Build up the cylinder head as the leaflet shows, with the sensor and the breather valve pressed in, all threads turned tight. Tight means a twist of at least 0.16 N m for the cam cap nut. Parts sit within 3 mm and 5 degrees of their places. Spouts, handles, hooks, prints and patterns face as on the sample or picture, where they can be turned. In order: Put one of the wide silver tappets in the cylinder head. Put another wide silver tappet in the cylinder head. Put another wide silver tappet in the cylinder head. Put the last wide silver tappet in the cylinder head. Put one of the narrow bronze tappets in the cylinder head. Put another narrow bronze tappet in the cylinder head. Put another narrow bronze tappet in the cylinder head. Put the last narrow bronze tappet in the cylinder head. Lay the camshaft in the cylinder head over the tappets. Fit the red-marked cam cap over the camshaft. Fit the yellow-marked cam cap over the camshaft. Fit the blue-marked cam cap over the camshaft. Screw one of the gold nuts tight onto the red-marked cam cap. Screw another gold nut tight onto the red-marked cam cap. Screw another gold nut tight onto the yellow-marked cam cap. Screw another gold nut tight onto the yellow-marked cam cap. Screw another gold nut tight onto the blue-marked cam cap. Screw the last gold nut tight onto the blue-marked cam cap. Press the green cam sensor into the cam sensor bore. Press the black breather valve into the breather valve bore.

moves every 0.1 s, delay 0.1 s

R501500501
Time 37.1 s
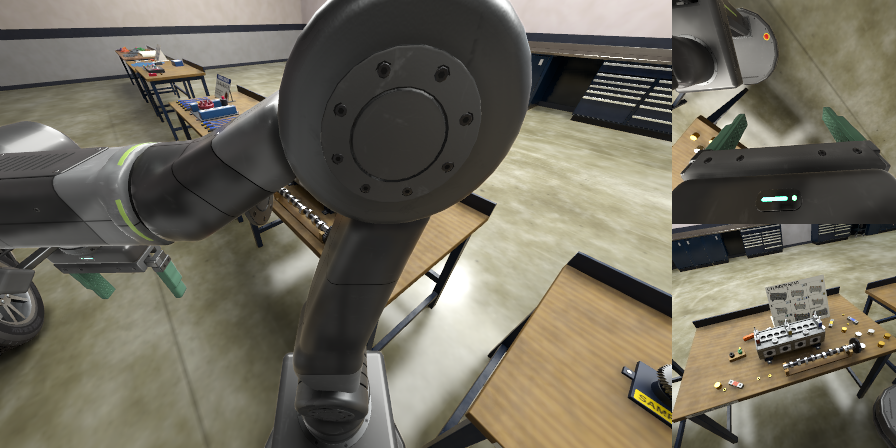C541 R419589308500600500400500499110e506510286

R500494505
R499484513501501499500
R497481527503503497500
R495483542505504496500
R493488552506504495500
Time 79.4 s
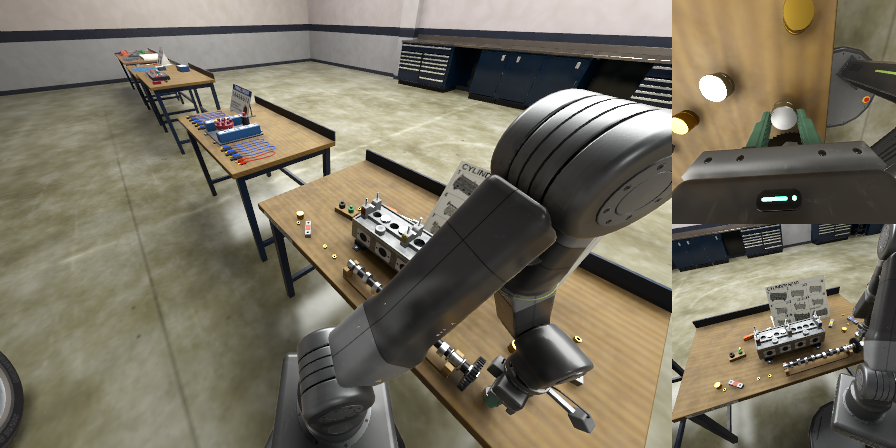C541 R589663289500600500422500438037e545521297

R499449510
R499452516
R499462528
R498473539
R495484547
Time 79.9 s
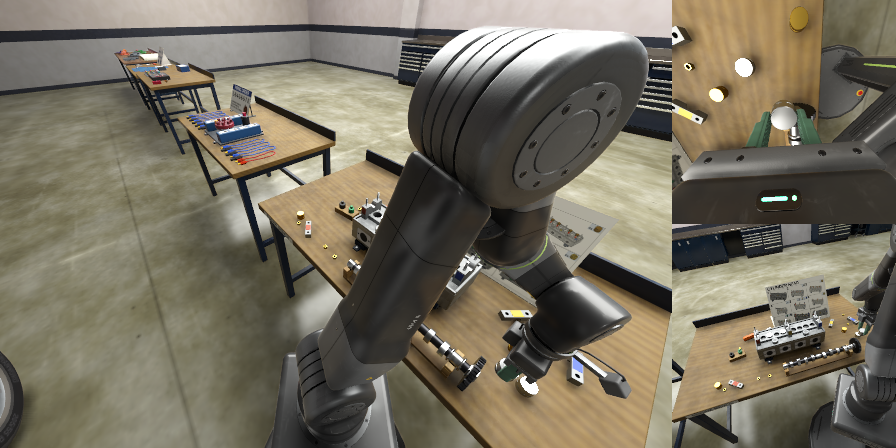C541 R590639299500600500422500438037e525513296

R490492550
R486494551
R482494550
R478494547
R475494546
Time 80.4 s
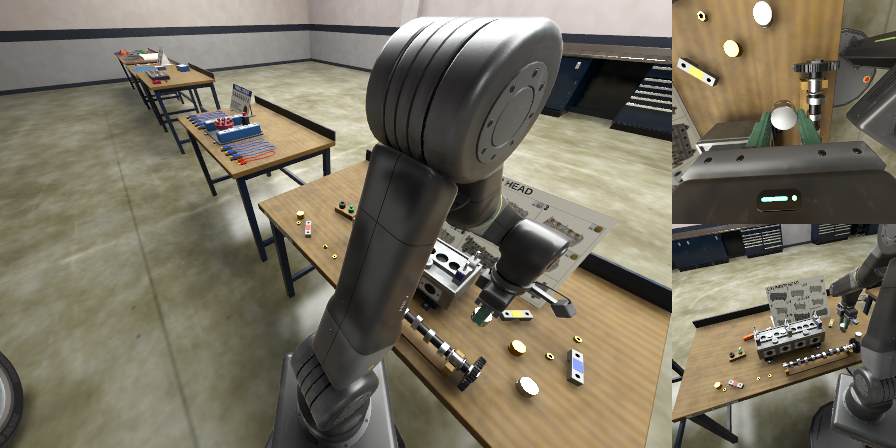C541 R583634326500600499422500438037e519513302

R473495545
R473495545
R478495547
R485496549
R491497551
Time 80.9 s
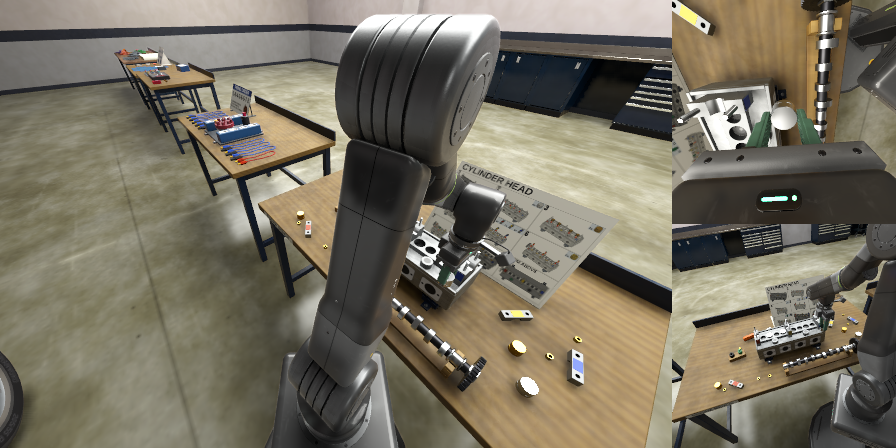C541 R571631352500600499422500438037e515513310

R495497552
R498498553
R500500552
R501506549
R501512544
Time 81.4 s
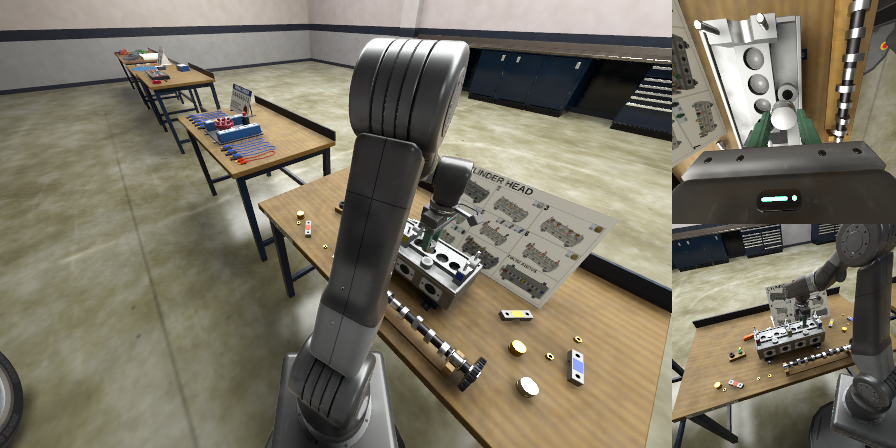C541 R570631381500600499422500438037e519520326

R500518529
R500519513
R500512503
hold
hold
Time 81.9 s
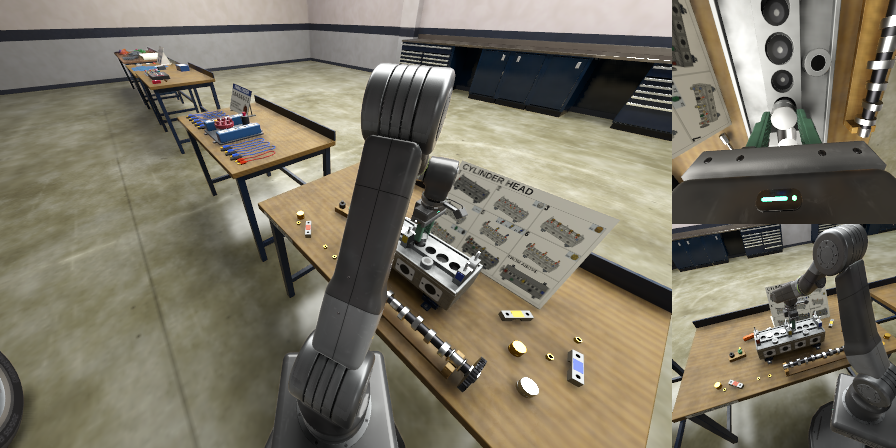C541 R570639392500600500422500438037e522524335

hold
hold
hold
R499499498
R499498497
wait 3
R499500499
hold
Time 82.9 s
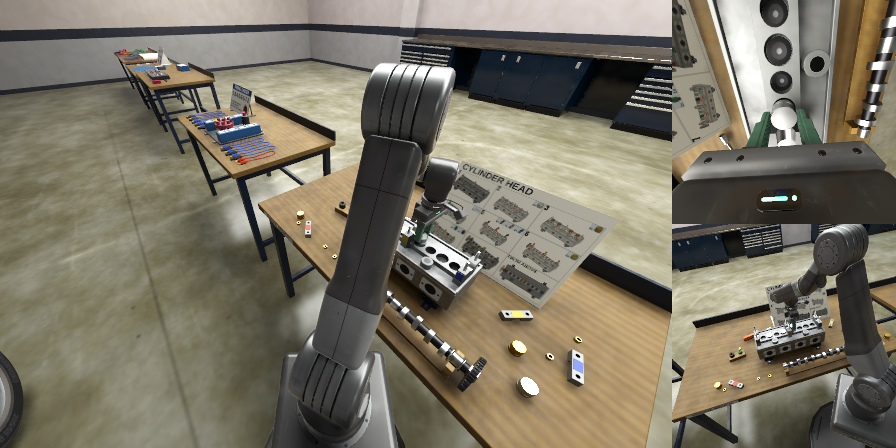C541 R570639391500600500422500438037e522524334

R499501498
R499503498
R499504499
R500504499
R499504499
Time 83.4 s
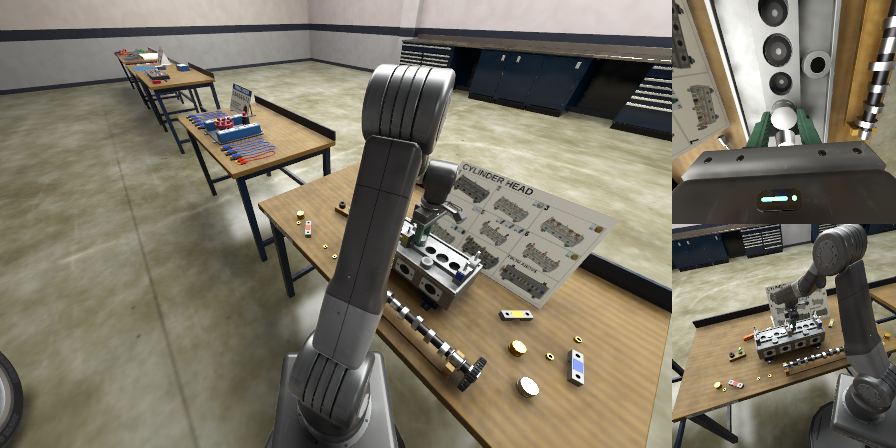C541 R570641391500600500422500438037e523525335

R499504499
R500504499
R500504499
R499504499
R499504499
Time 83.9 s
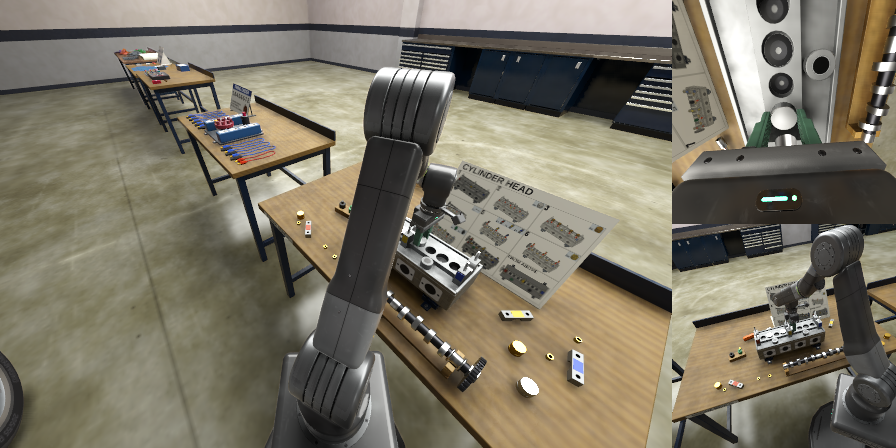C541 R570644391500600500422500438037e524526337

R499503499
hold
hold
R499499499
hold
hold
hold
R499499499500500500510
R499499499500500500509
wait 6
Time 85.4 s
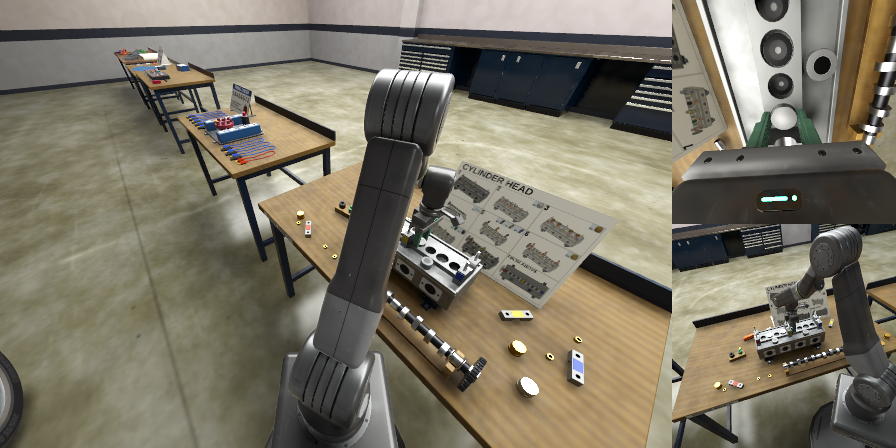C541 R570644391500600500422500438042e524526337

hold
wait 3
R500488497
R503476493500499500500
R509469480
R515468467500498500500
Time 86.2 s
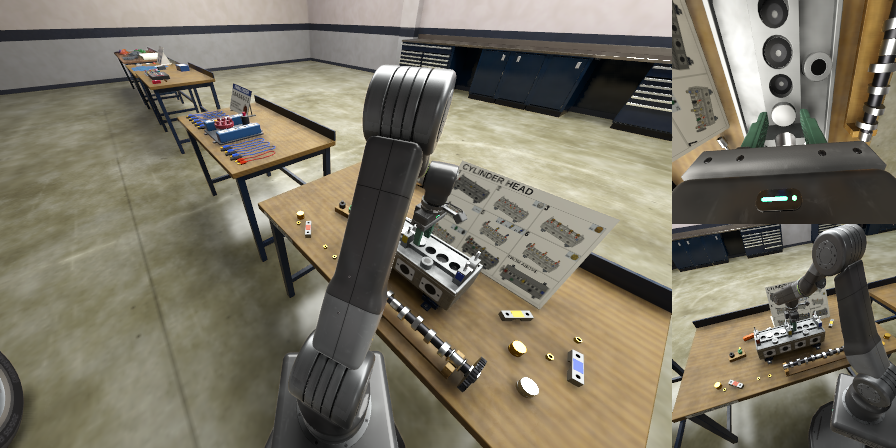C541 R571638389500600500422500437046e522522331

R519471459500497500500
R520477456500497500500
R521482454500497500500
R522484453500497500514
R522489452500497500500
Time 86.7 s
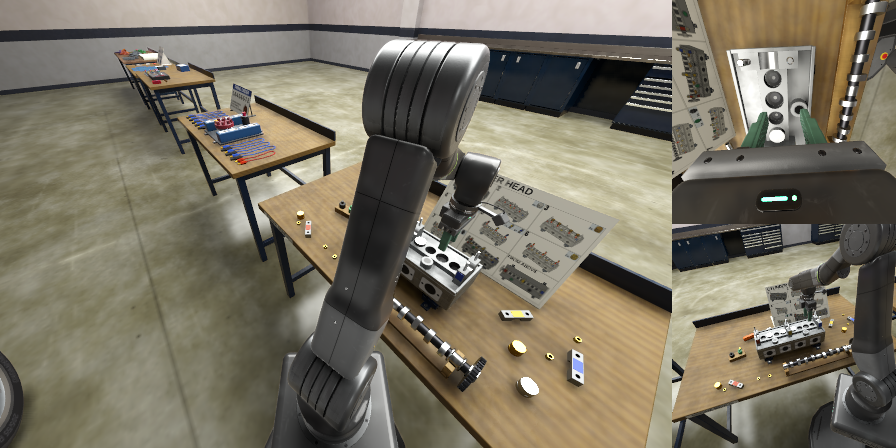C541 R582625366499600501426500433046e522516315

R523494452499496499500
R523500452499496499500
R523506453500496500500
R522512453500496500500
R521517454499496499500
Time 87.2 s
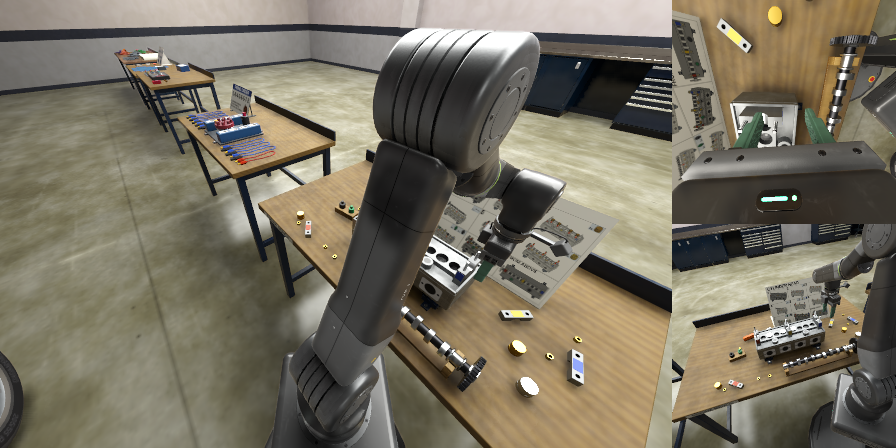C541 R595624339499600501431500428060e526515306

R521522457499496499500
R520526458499497500500
R519529459499497500500
R518530461500496499500
R518532463500497499500
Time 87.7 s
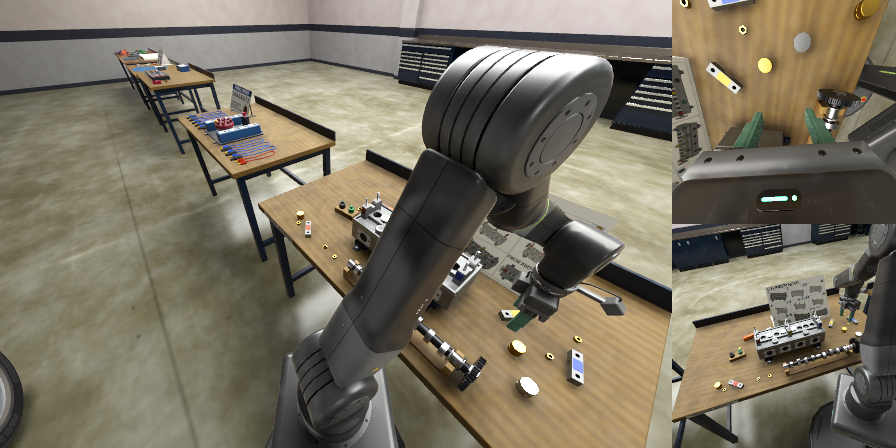C541 R606638316499600500436500423060e539519303

R517534463499497499500
R516536466499497499500
R514536470
R510532479500499500500
R505525489
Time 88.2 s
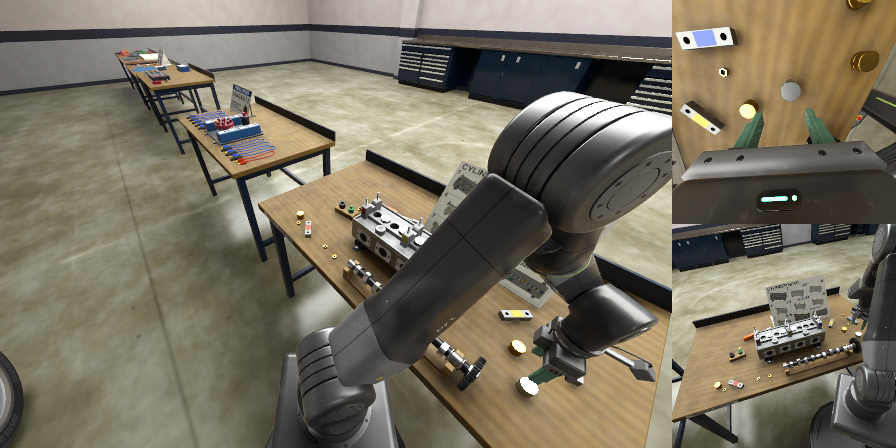C541 R615658297499600500440500420060e557529300

R501513496499499499500
hold
R499499500
hold
hold
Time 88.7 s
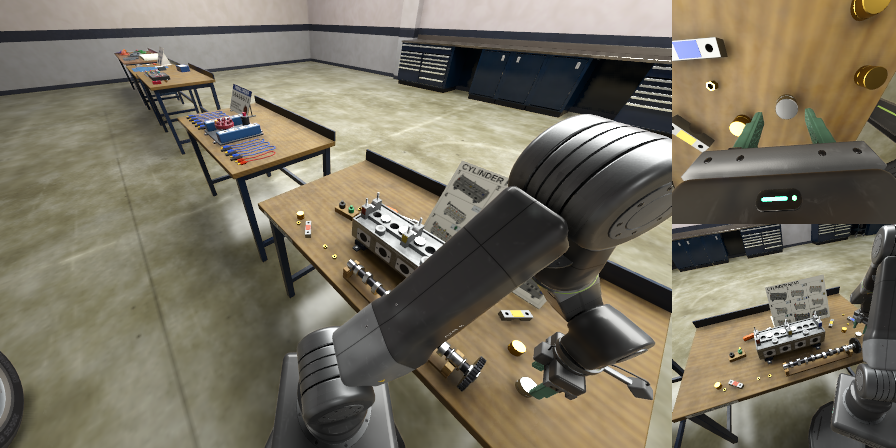C541 R616663295500600500441500419060e560531300

hold
R499499501
R499500502
hold
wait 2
R498508498
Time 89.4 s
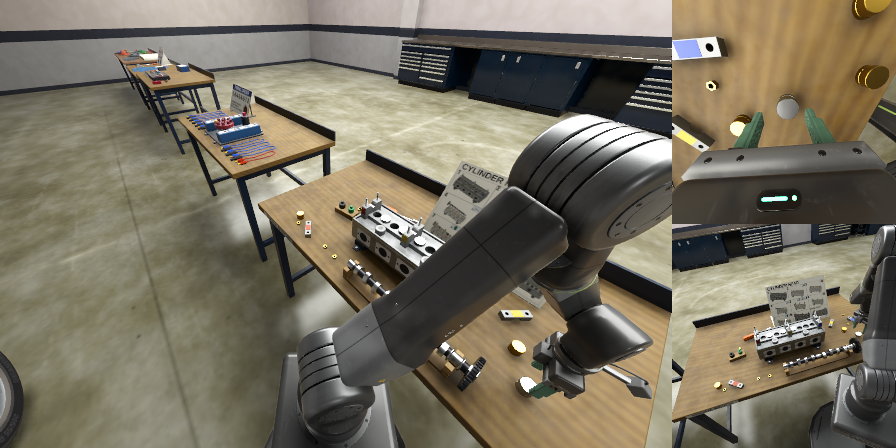C541 R616663296500600500441500419060e560531300

R496516497
R496518498
R498515499
R499509500
hold
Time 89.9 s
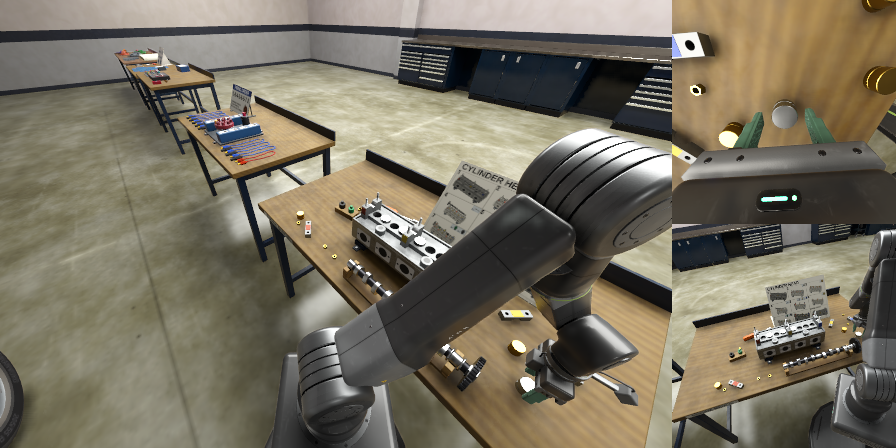C541 R615671295500600500441500419060e565535301

hold
R499499500500500500460
R499499500500500500460
R499499500500500500460
R499499500500500500460
R499499500500500500490
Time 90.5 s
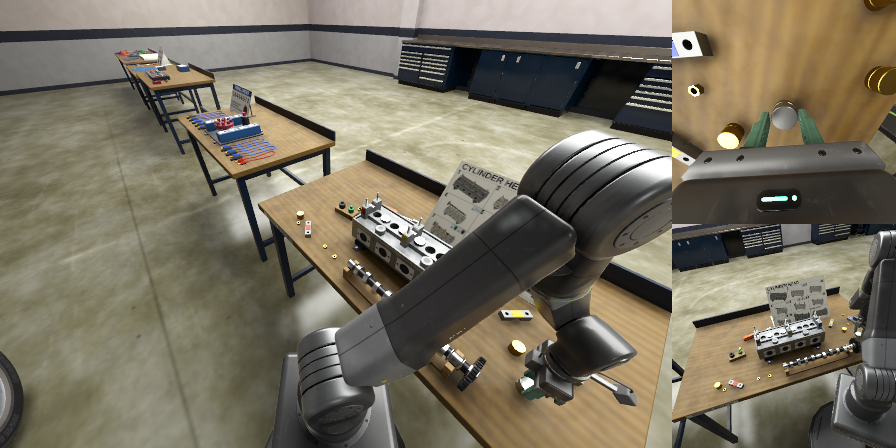C541 R615671295500600500441500419037e565535301

R499499500500500500490
R499499500500500500490
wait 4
R499487501
R499472503
R497460507
R494452511
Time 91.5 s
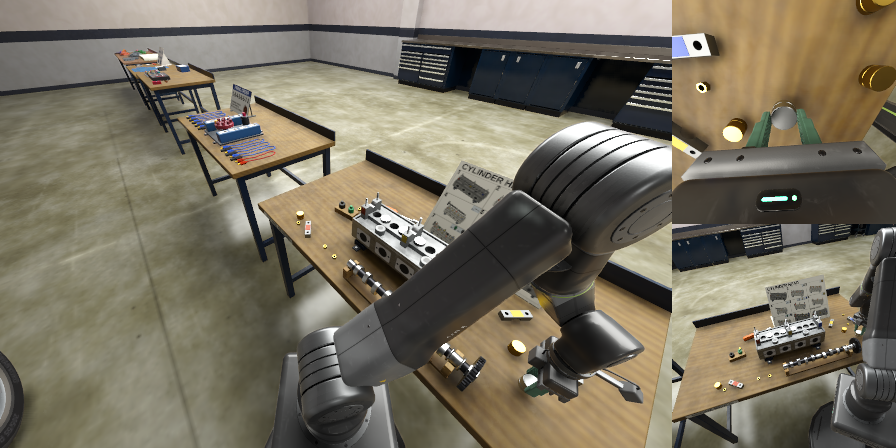C541 R615663296500600500441500420037e557529300

R492451518
R490453524
R488458529
R485462534
R483466538
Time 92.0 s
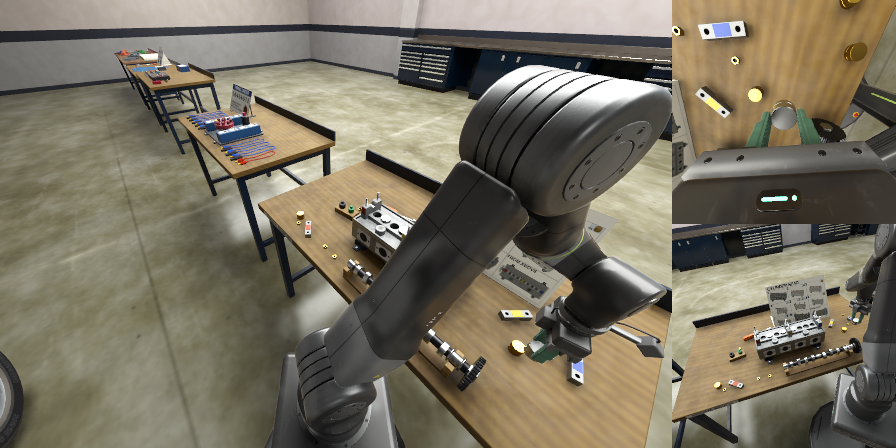C541 R610638308500600499441500419037e538518302

R482469540
R482472542
R482475544
R481478545
R480481545
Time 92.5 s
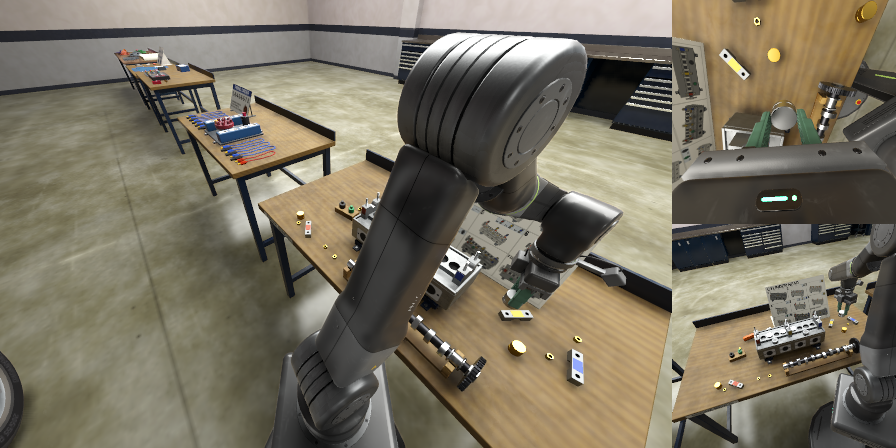C541 R601622331500600499441499420037e526515305

R480484546
R480488548
R479493549
R479499548
R480511545
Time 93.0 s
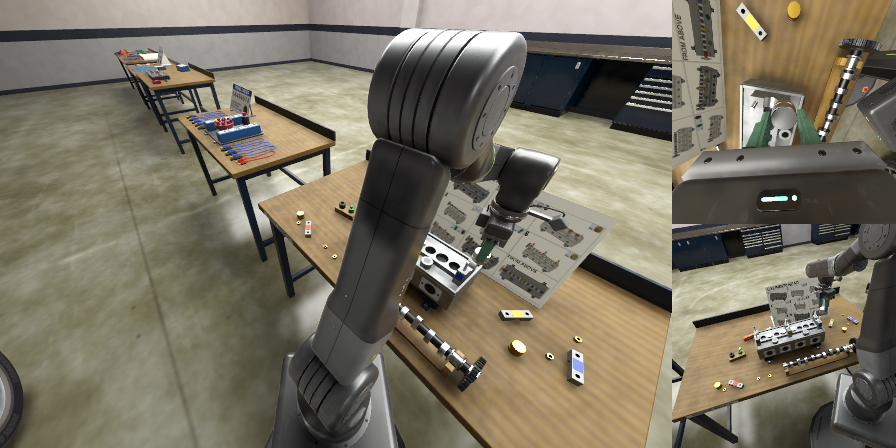C541 R590616358500600499441499420037e522515313

R483523540
R487536529
R492543518
R496538508
R498527502
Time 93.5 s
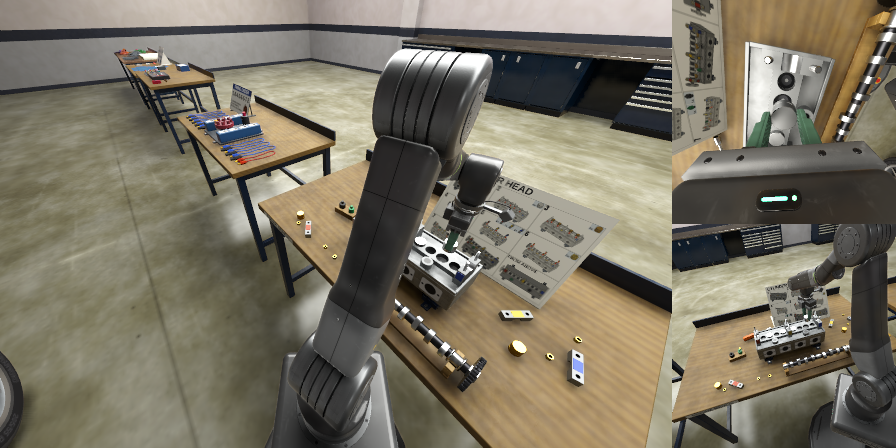C541 R584633374500600499441499419037e527521326

R498514499
hold
R499499499
hold
hold
hold
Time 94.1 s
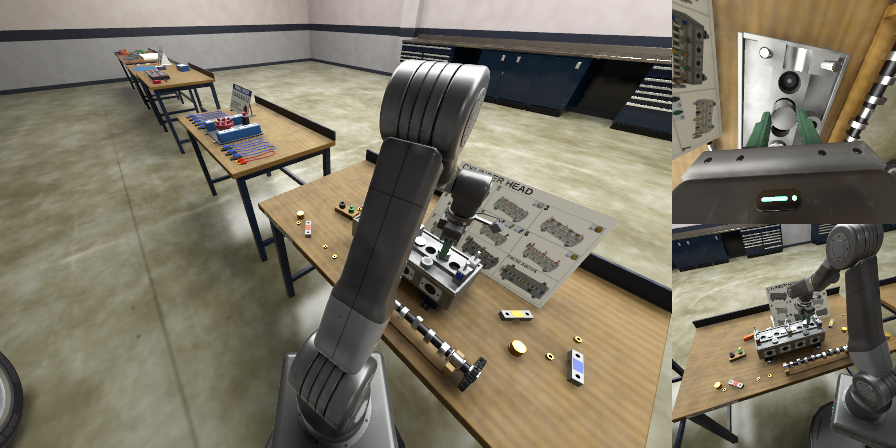C541 R583639375500600500441500419037e528522328

hold
R499499498
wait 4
R498500499
R498501499
R499503499
R499504499
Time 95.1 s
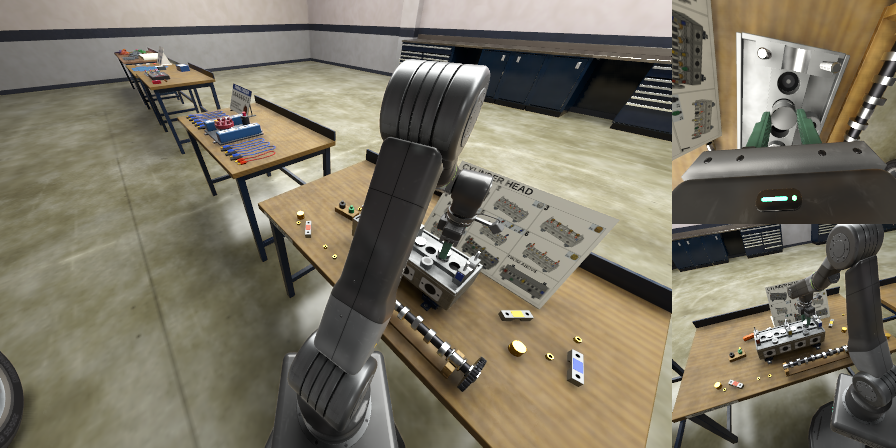C541 R583639374500600500441500419037e528523328

R499504499
R499504499
R499504499
R499504499
R499504499
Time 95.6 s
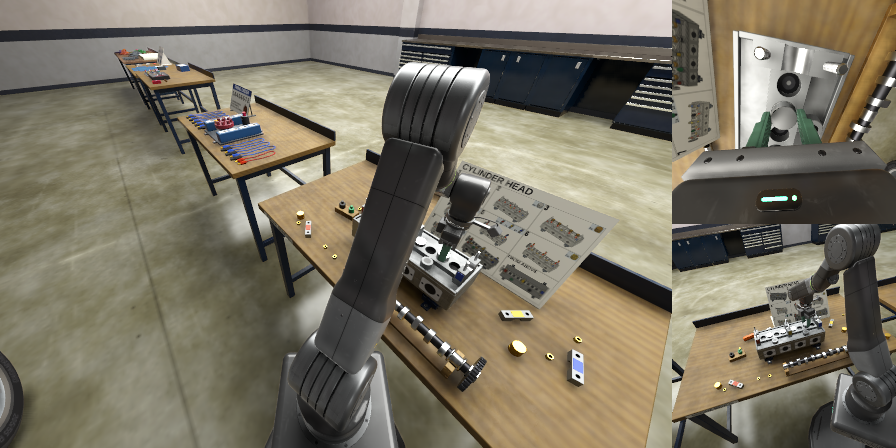C541 R583642374500600500441500419037e529524329

R499504499
R499504499
R499503499
R499501499
hold
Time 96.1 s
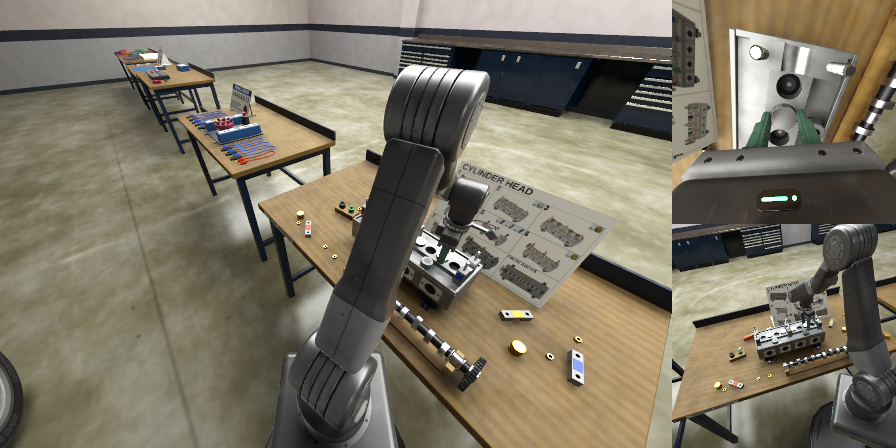C541 R583644374500600500441500419037e530524330

hold
R499499499
hold
hold
hold
R499499499500500500510
R499499499500500500509
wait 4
